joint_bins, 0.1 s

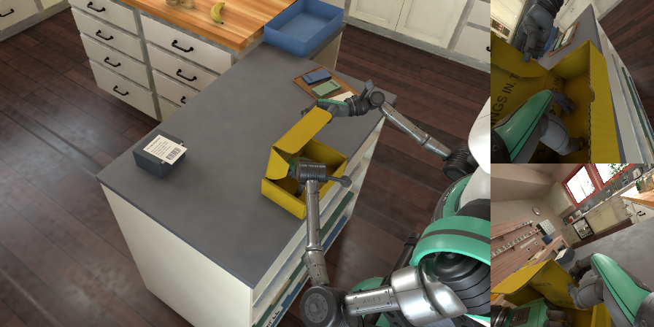R joints 14 21 1 104 80 -54 23, 533 -129 1002, 7 96 -28, 99 -4 9, 0, tips 15 44 119, 23 59 122, 6 59 121, -10 40 59, -21 39 54. L joints 43 26 -51 104 42 -67 -10, 484 -7 878, 18 7 -98, -47 88 -2, 56, tips 15 -11 125, 23 -81 125, 7 -83 125, -10 -40 66, -22 -39 60. Torso joints 277. Base. Camera 157 704 1871, 39 -52 -76, -80 -59 0

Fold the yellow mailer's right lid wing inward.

125 129 130 131 129 128 127 0 128 130 127 128 126 128 128 127 128 128 128 128 128 129 127 130 128 130 133 128 125 131 164 128 128 128 128 128 128 128 128 128 128 128 128 128 128 128 128 128 128 128
